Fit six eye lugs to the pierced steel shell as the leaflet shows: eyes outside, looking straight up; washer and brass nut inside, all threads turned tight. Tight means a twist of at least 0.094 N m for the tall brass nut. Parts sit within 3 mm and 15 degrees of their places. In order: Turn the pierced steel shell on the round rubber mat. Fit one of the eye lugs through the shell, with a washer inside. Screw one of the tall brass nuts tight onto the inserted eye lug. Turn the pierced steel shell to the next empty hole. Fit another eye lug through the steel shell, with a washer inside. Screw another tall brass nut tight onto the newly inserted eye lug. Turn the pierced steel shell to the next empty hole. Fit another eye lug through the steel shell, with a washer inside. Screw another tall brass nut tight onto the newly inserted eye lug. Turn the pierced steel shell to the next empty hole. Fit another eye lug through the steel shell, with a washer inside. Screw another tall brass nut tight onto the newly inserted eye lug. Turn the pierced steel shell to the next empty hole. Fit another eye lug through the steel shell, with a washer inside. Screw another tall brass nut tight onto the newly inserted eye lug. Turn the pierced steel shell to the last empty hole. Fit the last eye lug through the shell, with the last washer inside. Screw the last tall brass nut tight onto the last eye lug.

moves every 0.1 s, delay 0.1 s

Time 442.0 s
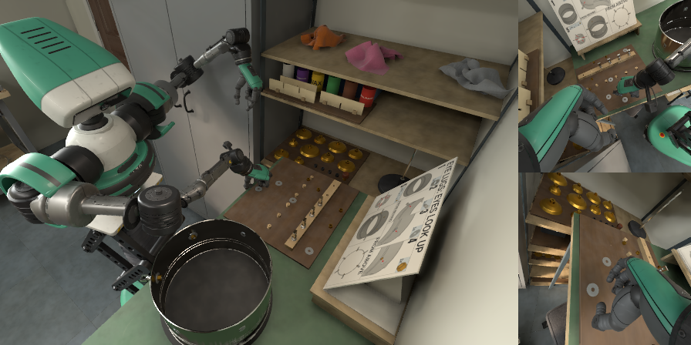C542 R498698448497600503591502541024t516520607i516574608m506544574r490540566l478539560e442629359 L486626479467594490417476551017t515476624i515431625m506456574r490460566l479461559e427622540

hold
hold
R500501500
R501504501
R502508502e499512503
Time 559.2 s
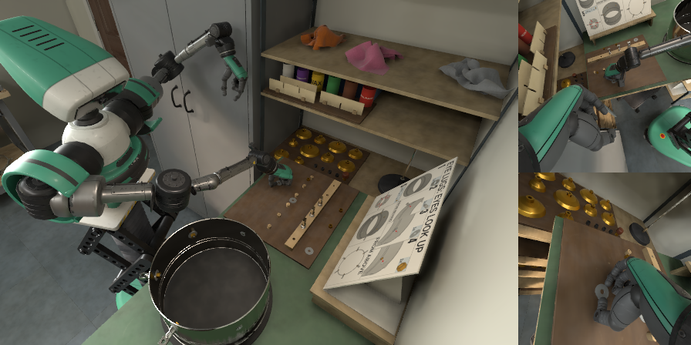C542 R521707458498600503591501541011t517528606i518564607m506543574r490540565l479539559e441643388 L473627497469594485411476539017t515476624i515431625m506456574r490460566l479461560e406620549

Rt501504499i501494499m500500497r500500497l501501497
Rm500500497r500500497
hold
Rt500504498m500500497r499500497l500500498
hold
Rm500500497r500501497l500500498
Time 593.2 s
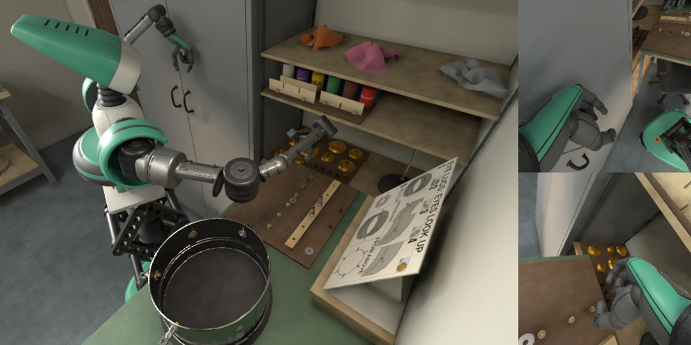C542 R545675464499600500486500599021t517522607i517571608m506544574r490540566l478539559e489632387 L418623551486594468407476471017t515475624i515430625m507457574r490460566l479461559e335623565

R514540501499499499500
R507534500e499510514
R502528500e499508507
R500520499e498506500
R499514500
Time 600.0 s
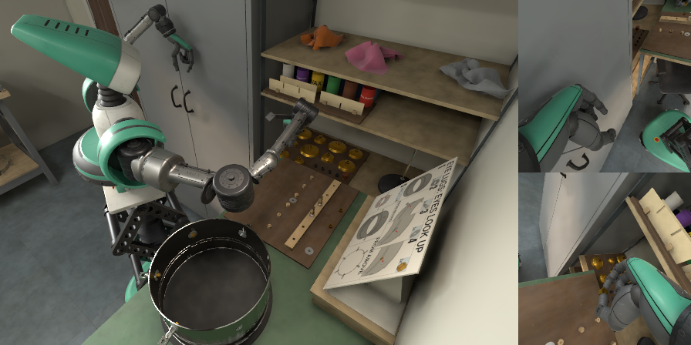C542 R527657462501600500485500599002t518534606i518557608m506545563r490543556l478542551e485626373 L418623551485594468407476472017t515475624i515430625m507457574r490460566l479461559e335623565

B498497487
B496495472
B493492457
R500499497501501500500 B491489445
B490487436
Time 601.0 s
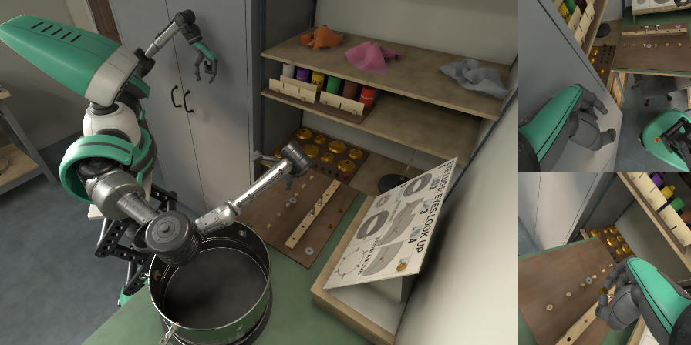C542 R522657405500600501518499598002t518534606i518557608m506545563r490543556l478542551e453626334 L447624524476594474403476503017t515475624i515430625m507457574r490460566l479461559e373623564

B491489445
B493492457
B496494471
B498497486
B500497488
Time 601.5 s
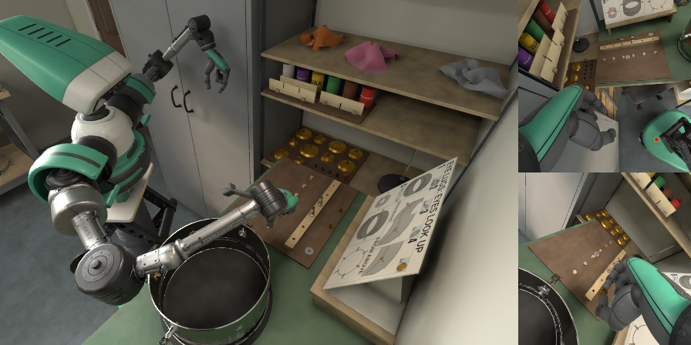C542 R510656374501600501536499593002t518534606i518557608m506545563r490543556l478542551e430626317 L458623505472594479405476520017t515475624i515430625m507457574r490460566l479461559e393623558

B503496476
B505492459
B506489445
B507487436
B507488434
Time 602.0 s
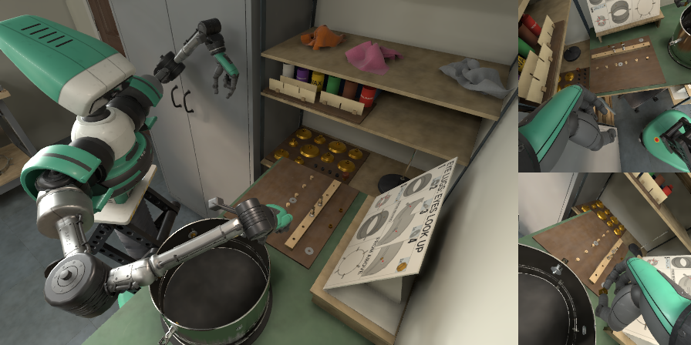C542 R505656358501600500546500589002t518534606i518557608m506545563r490543556l478542551e418626309 L468624493470594482408476531017t515475624i515430625m507457574r490460566l479461559e408623553

B507488439
B506490449
B504493464
B501497482
hold
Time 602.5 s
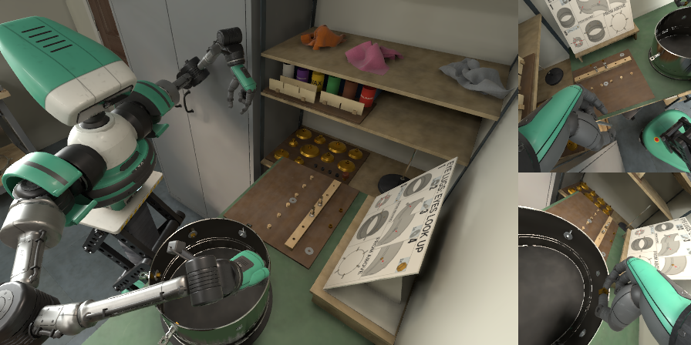C542 R491657328501600501562499578002t518534606i518557608m506545563r490543556l478542551e397626298 L482623468467594489416476548017t515475624i515430625m507457574r490460566l479461559e435623539

hold
hold
hold
hold
hold
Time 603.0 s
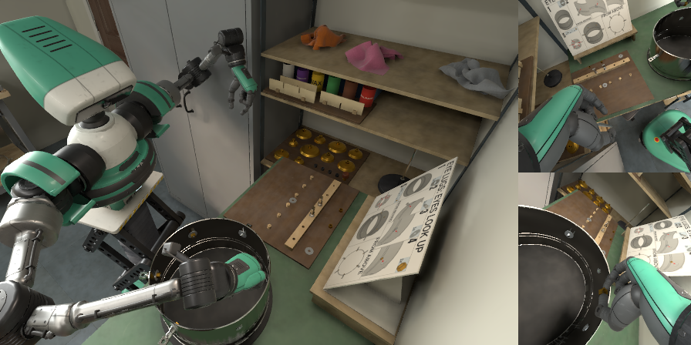C542 R490656327501600500563499578002t518534606i518557608m506545563r490543556l478542551e396626297 L482623468467594489416476549017t515475624i515430625m507457574r490460566l479461559e436623538

hold
hold
hold
hold
R500500502501503501500 L501503496500498502500
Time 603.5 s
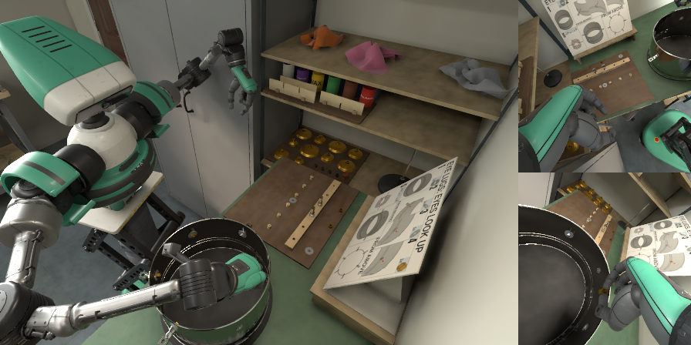C542 R490656327501600500563499578002t518534606i518557608m506545563r490543556l478542551e396626297 L482623467467594489416476549017t515475624i515430625m507457574r490460566l479461559e436623538

R499500504502506503500 L503507492499496505500
R499500508504509506500 L506512486499493510500
R499499511505513508500 L508516482498491513500
R499500515507518510500 L511522476498488517500
R497500518508521511500 L512526471497485520500
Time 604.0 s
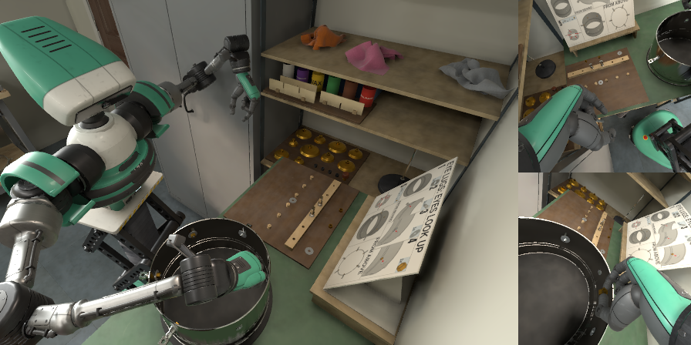C542 R489656330493600506572501569002t518534606i518557608m506545563r490543556l478542551e396626298 L484628462456589484416466542017t515475624i515430625m507457574r490460566l479461559e442626535

R496500519509523513500 L513529468497484522500
R496500520509524513500 L513530467497483523500
R497500520510525513500 L513530467497483523500
R496500520510525513500e497495499 L512530467496483523500
R496500519510524514500 L512531468496483522500
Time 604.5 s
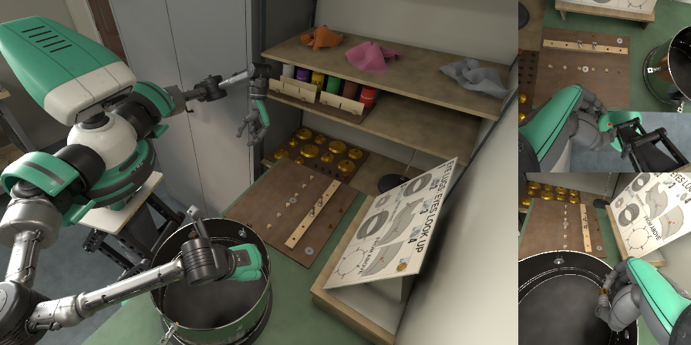C542 R487656341478594527593512535002t518534606i518557608m506545563r490543556l478542551e396625297 L490642445433564464427436522017t515475624i515430625m507457574r490460566l479461559e455636524

R495500519509524514500 L511531468497483522500
R495500520509524513500 L511530467497483523500
R495500520509524513500 L510531467497483523500
R495501520510524514500 L510531467496483523500
R495501520510524514500 L510530467496483523500
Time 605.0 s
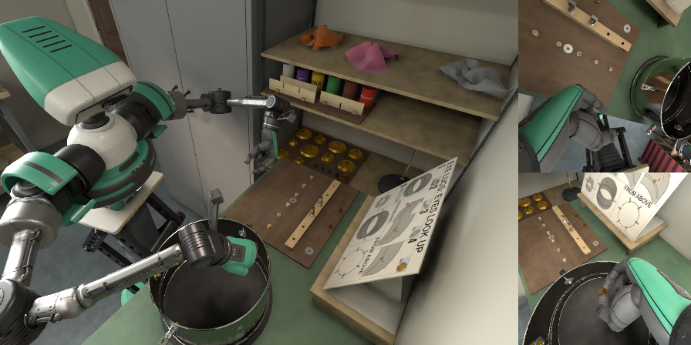C542 R484656352473581553594533497002t518534606i518557608m506545563r490543556l478542551e395624297 L496657427427531439455411509017t515475624i515430625m507457574r490460566l479461559e460646515

R495501519510524513500 L509530467497483522500
R494503517510524512500 L508530467497483522500
R494507514512523510500e491501497 L505528468497485520500
R495511512515522508500e487503496 L502525468498487517500e500515485
R496515507517522505500 L498522469499490512500
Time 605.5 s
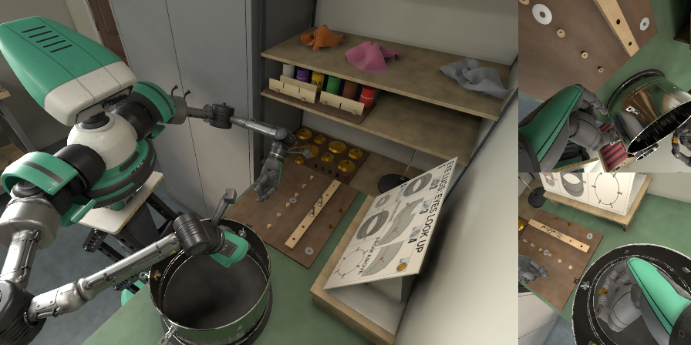C542 R482657362484564576577556469002t518534606i518557608m506545563r490543556l478542551e393624296 L501671409442499419491401507017t515475624i515430625m507457574r490460566l479461559e462657505

R496519504518521503500 L494518471499493509500
R496523501520521500500 L491515475499496505500
R497524501521520498500 L491510480
R497525501521520498500 L493506486500499500500
R497525501520520498500 L495504492
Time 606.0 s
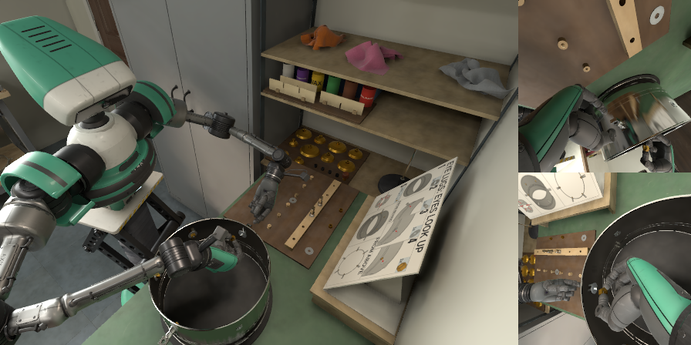C542 R481666365514534593561571464002t518534606i518557608m506545563r490543556l478542551e381629294 L499680395452490413505401509017t515475624i515430625m507457574r490460566l479461559e462663499

R497524503518519498500 L497501496
R498523506516517498500
R498519509512513498500
R498516512509509499500
R498511513506505499500
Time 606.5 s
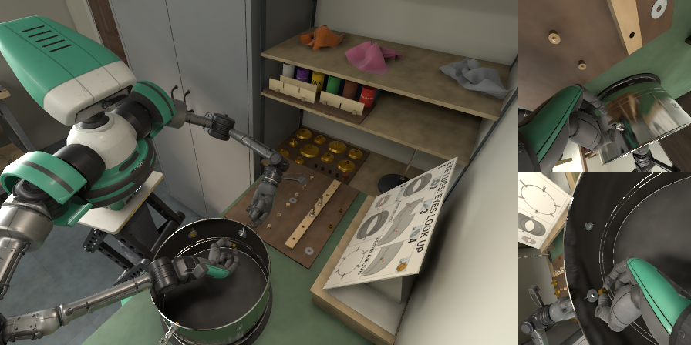C542 R482677368544505590552580470002t518534606i518557608m506545563r490543556l478542551e375634294 L498681392452490413505400509017t515475624i515430625m507457574r490460566l479461559e462663498

R499508513 L500500500
R500504509
R500503506500501500500
hold
hold
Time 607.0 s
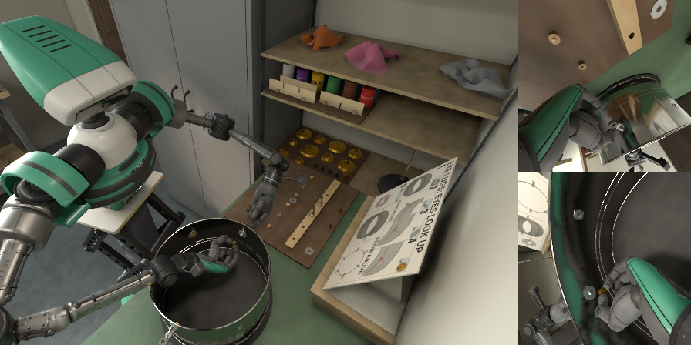C542 R481681373548500588552581472002t518534606i518557608m506545563r490543556l478542551e376638294 L498681392452490413505400509017t515475624i515430625m507457574r490460566l479461559e462663498

hold
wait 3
R499500499
hold
hold
hold
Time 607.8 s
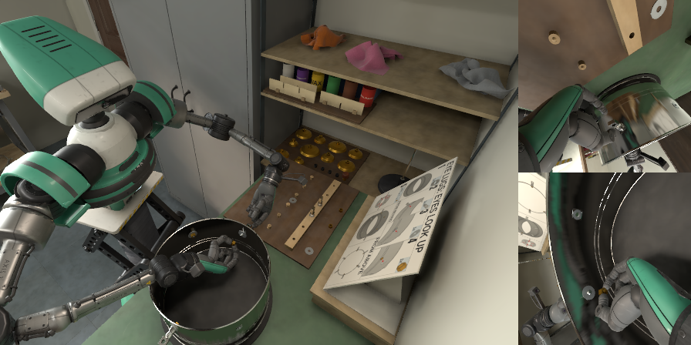C542 R481681373548500588552581472002t518534606i518557608m506545563r490543556l478542551e376639294 L498681392452490413505400509017t515475624i515430625m507457574r490460566l479461559e462663498

L498501498497499501500i500501500
L496502495495498502500t500496499i500504499r500500499
L493502491494497503500t500499500i500501500r499500500
L492500489494498502500t500499500i500501500r500501500
L493499490496499501500t501495499i501505499m500500499r500500499l500500499
L496499493t500500501i500501500m499500500r501500500l501500500
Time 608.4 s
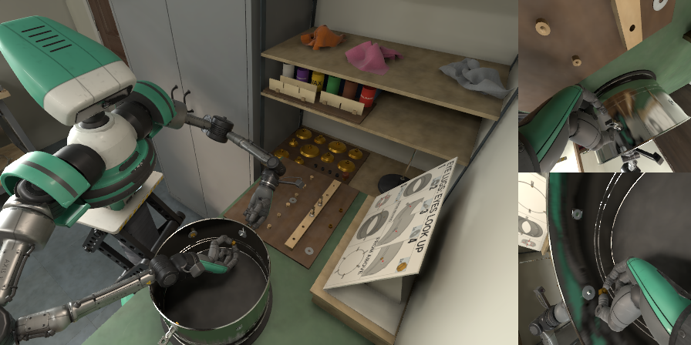C542 R481681373548500588552581472002t518534606i518557608m506545563r490543556l478542551e376639294 L496681389455482412507402516015t515474624i515432625m507457574r490460566l479461559e460667498

L498499496t500499500i500501500l501500500
Lt500495499i500505499m500500499r500500499l500500499
Lt500499500i500499500m500500501r499500500l500500501
Lt500495499i500503499m500500499r499500499l500500499
Rt500504498i502493495 Lt499501501i499498501m500500501r500500501l500500501
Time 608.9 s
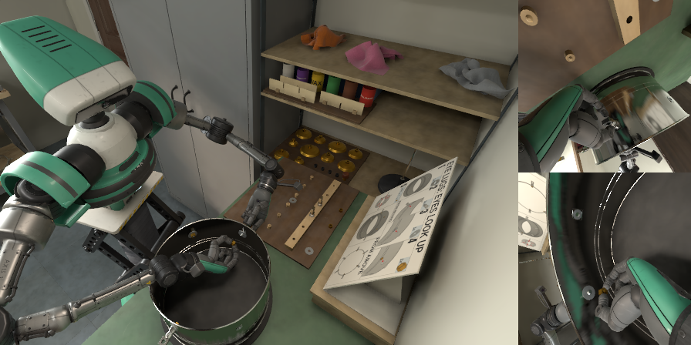C542 R481681373548500588552581472002t518534606i518557608m506545563r490543556l478542551e376639294 L494681387455481413508402518008t516469624i516436624m506457574r490460565l479461559e460667497

Lt499498501i499501501
Lt500499501
Lt500496500i500504500
Lt500495500i500505500
Li501505500
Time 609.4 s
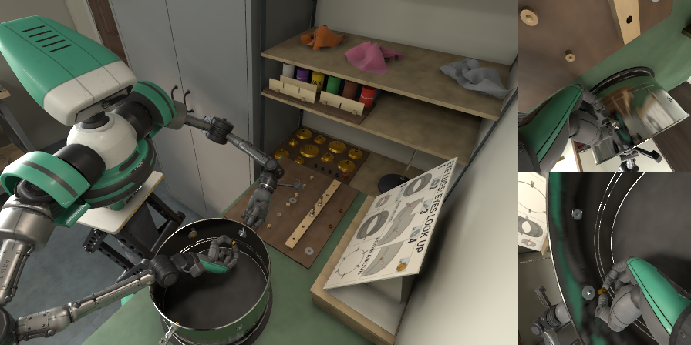C542 R481681373548500588552581472002t517534606i519557608m506545563r490543556l478542551e376639294 L494681387455481413508402518004t515466624i515437625m506457574r490460566l479461560e460667497

Lt500496500i501505500
Lt500496500i501505500
Lt500499500i500505500
Lt500501500i500505500
Lt500498500i500502500
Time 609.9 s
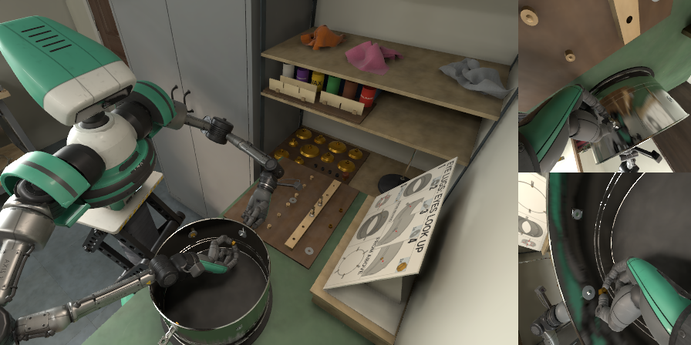C542 R481681373548500588552581472002t517534606i519557608m506545563r490543556l478542551e376639294 L494681387455481413508402518000t515463625i516444626m506457574r490460566l479461560e460667497

L500500500t501492498i501504498m500500499r500500499l500500499
Lt501490497i501505498m500500497r500500497l501500497
hold
Lt501491498i501508498m500500497r500500497l501499497
Lm500500497r500500497l501500497
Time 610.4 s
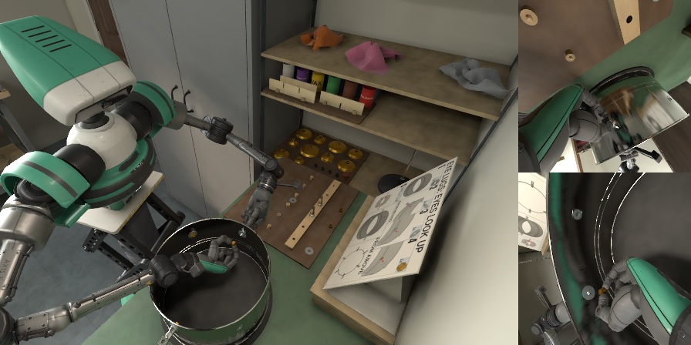C542 R481681373548500588552581472002t517534606i519557608m506545563r490543556l478542551e376639294 L494681387455481413508402518000t515461624i516445626m506457571r490460563l479461557e460667497

Lt501491497i501508497m500500497r500500497l500500498
L500499500500500499500t501490497m500500497r500500497l500500498
L500497500502500492500m500500497r500499497l500499498
L501494500504500485500m500500497
L501492499504500481500t501491497l500499499
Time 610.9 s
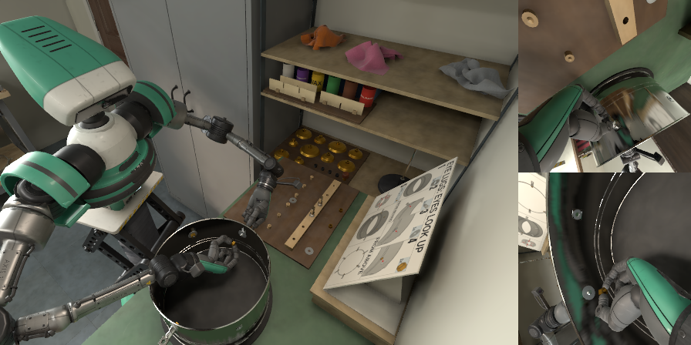C542 R481681373548500588552581472002t517534606i519557608m506545563r490543556l478542551e376639294 L494681387454486412500401516000t515461625i516445626m506457567r490460559l479460553e460667497

L500492499504501482500t501492497i501509497m500499498r499499499l500499499
L499494499503501488500
hold
Lm500499499r500499499l500499499
hold
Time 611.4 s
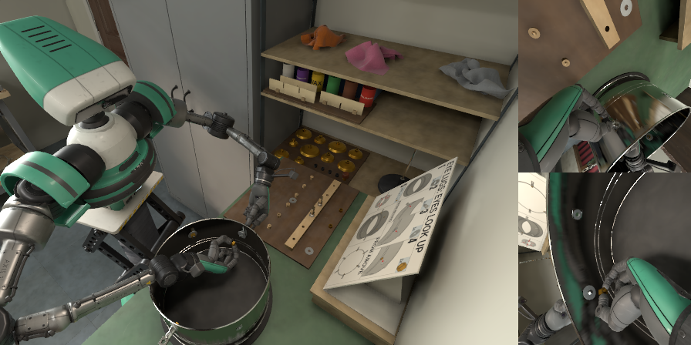C542 R481681373548500588552581472002t517534606i519557608m506545563r490543556l478542551e376639294 L494679387452500412480403511000t515461624i516445626m506455564r490458558l478459552e461663500

R501499501
R504497502e507496500
R506494503e508496500
R508492503e507498500
R508493504499500501500e508500501
R506496504 L500500500
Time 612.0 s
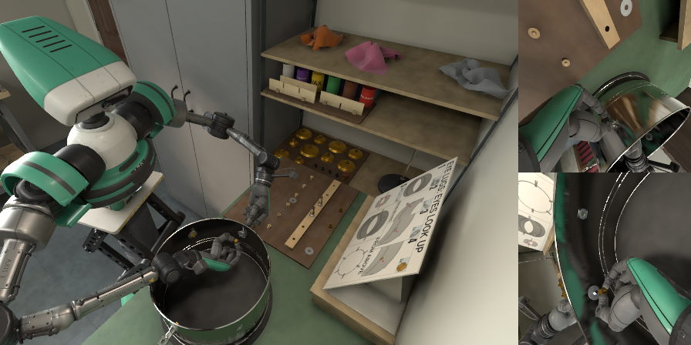C542 R483679374548500588552581472002t517534606i519557608m506545563r490543556l478542551e379638294 L494679387452500412480403511000t515461624i516445626m506455564r490458557l478458551e461663500

R504500505500500500500
R502503504
R501502504t501505498i500493497
R501502503
R501502503
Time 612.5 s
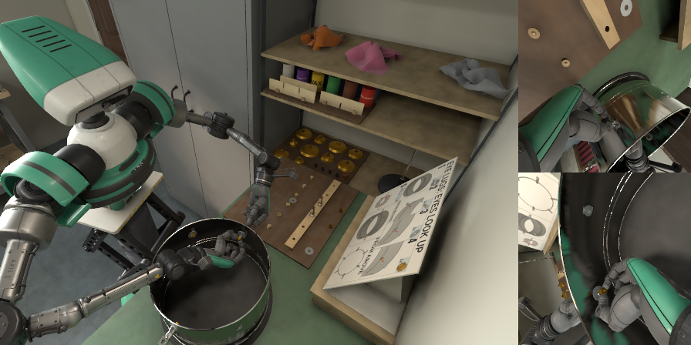C542 R485679376548500588551581472002t517534606i519557608m506545563r490543556l478542551e382639295 L494679387452500412480403511000t515461624i516445626m506455564r490458557l478458551e461663500

R501502502
R501501502
R501500502
R501500502
hold
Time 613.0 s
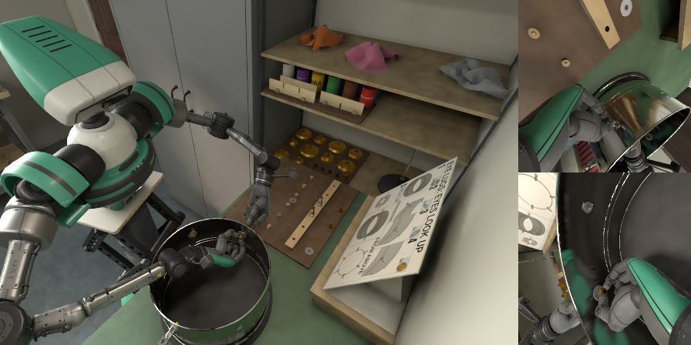C542 R486680377548500588551581472002t518534606i518557608m506545563r490543556l478542551e383640295 L494679387452500412480403511000t515461624i516445626m506455564r490458557l478458551e461663500

R500500501
hold
hold
R500500501 L500500500507500513500
L500500500514500525500
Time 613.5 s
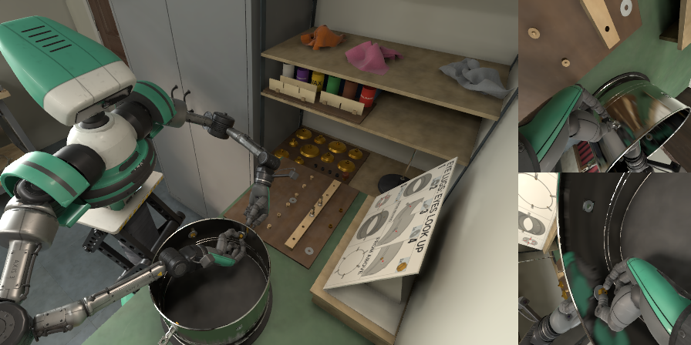C542 R486680378548500588551581472003t518533607i518557608m506545563r490543556l478542551e383640296 L494679387452500412480403511000t515461624i516445626m506455564r490458557l478458551e461663500

R501500502 L500499500518500531500t502491497i502509497r500499499e517488476
L499500500518500532500t502492498i501508498r500499500
R501499502 L499499500518500532500t503490497i501509497
R501499501 L499499499517501530500t504488496i501510496
L499499499511501519500t506486496i502511496m500500499r500500499
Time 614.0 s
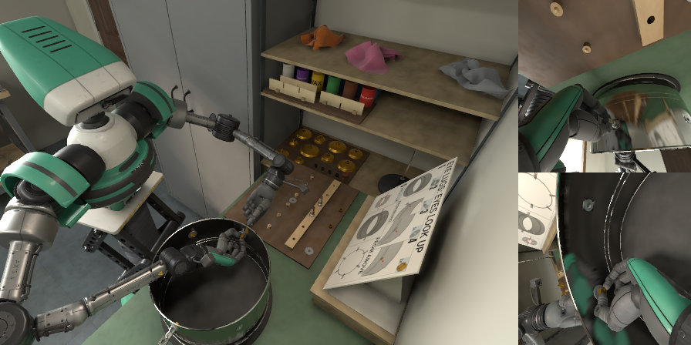C542 R486680378548500588551581471003t519533607i518557609m506545563r490543556l478542551e383641296 L495679387453500412531406483000t512462625i516446626m506455564r490457557l478458551e468659488

Lt505485495i502512495
Lt505485495i503514495
Li503514494
L500500499499500498500i502514494
R501499501 L500500499493500488500
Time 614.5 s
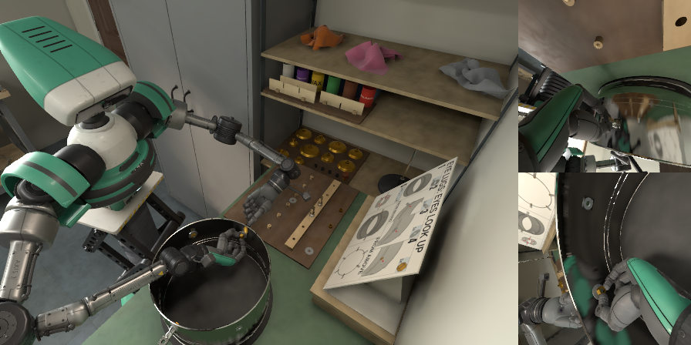C542 R486680378548500588551581472002t518534606i518556608m506545563r490543556l478542551e383641296 L494679387452500412546415475000t514460624i518446626m506455563r490457556l478458551e470658483

L500500500488500479500t504487495i501513495
R500500502 L499499500490500483500t504489496i502511496
L499499500497500495500t504487495i502513495
Rt501505498i501493497 L500500500506500511500t502492498i501509497
L500500499512500521500t501493498i500507497
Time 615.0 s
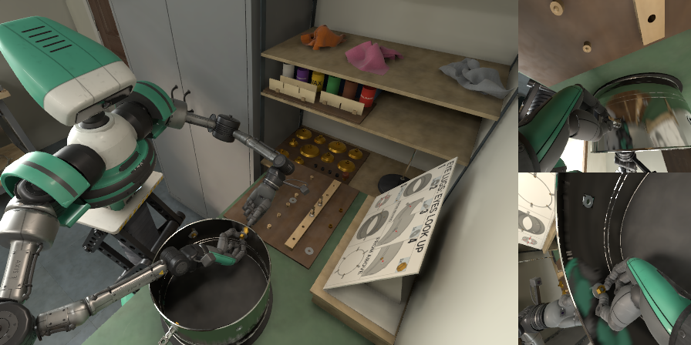C542 R486681379548500588551581472000t518535606i519555607m506545563r490543556l478542551e384641296 L494679387452500412527405485000t516460624i517446626m507455563r490457556l478458551e468659489

R500500500 L500499499510500517500t502494498i501507498m500500501
Ri501495497 Lt503493498r500500501
Rt501505498i501495498 Ll501501501
Rt500504498i501495498 Lt501494498m500501501
hold
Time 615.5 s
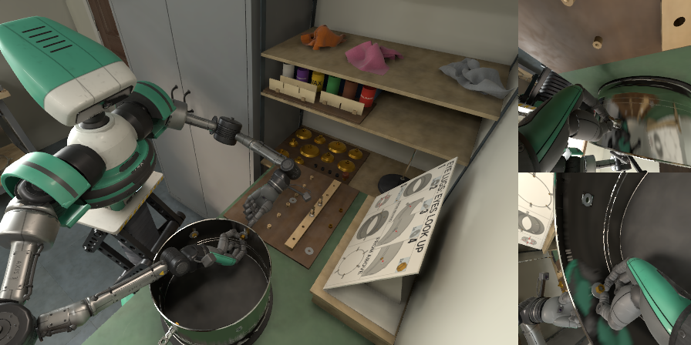C542 R487681379548500588551581472000t518538605i519553607m506545563r490543556l478542551e384642296 L495679387452500412546415475000t516460624i516444626m507455564r490457557l478458551e470658483

Rt500504499i501494498 Lt500494498
hold
L499500500495500492500
R500499501t501504498i501494497 L499500500489500480500
R500499502 L499499501489500481500i501509497m500500501r500500501l500500501
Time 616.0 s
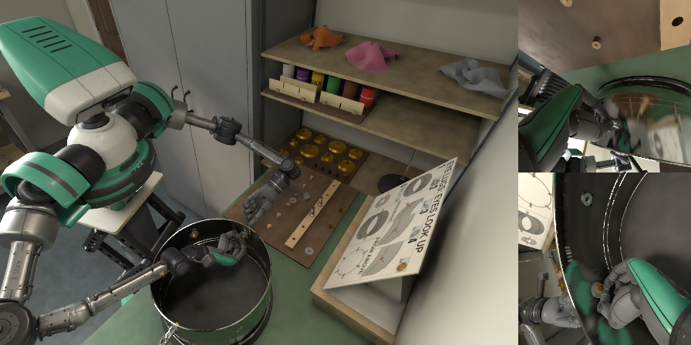C542 R487681379548500588551581472000t517540605i519552607m506545563r490543556l478542551e384642296 L495679386452500412543413477000t517460624i516445626m507456564r490457557l479459552e469658484

L499499501494500490500t499492497i501510496
L500499500503500506500t499494498i501508497m500499500r499500500l500499500e503496496
R500500501 L500500500511500520500r500500499
L500499500512500520500t499493498i501508497
Lt500492498i502510497
